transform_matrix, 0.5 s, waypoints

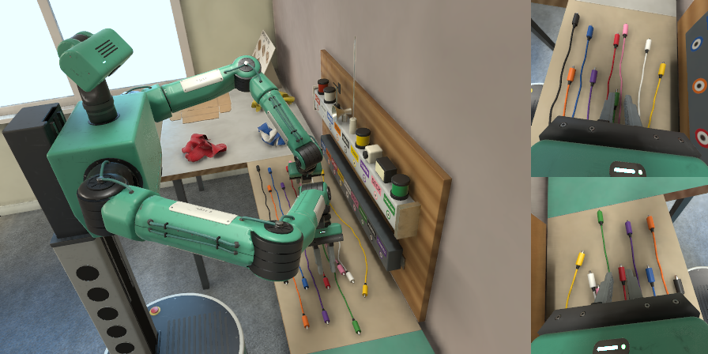R 575 -252 50, -1 -57 -82, -100 0 2, 24. L 604 179 60, -1 57 -82, 100 -3 -3, 18. Base. Camera 375 -1021 913, 7 83 -56, 98 -15 -10
right matrix: 0.008 -1.000 -0.013 0.575 -0.822 0.001 -0.569 -0.252 0.569 0.016 -0.822 0.050; gripper: 0.024
left matrix: 0.042 0.999 -0.013 0.604 0.823 -0.027 0.567 0.179 0.566 -0.035 -0.824 0.060; gripper: 0.018
base: 0.000 0.000 0.000

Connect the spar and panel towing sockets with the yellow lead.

right matrix: -0.007 -1.000 -0.006 0.572 -0.820 0.009 -0.572 -0.258 0.572 0.001 -0.820 0.016
left matrix: -0.009 1.000 -0.017 0.599 0.818 0.017 0.574 0.181 0.575 -0.008 -0.818 0.020
